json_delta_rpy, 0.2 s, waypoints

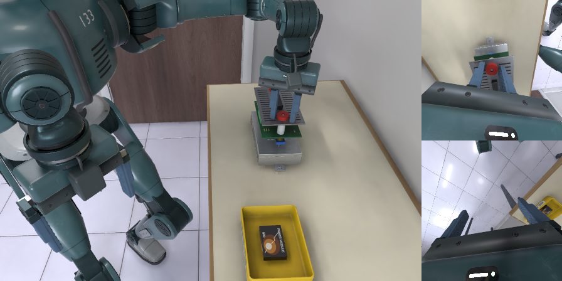R 391 -144 946, 0 0 -100, 0 100 0, 110. L 433 292 891, 0 0 -100, -93 -36 0, 32. Base. Camera 710 -232 1325, -52 54 -66, 74 67 -3

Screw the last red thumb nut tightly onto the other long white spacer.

{"right": {"position": {"x": 0.0, "y": -0.1, "z": -0.1}}, "left": {"position": {"x": -0.1, "y": -0.2, "z": 0.2}, "rotation": {"roll": 0.0, "pitch": 0.0, "yaw": -0.5}, "grip": 0.00}}
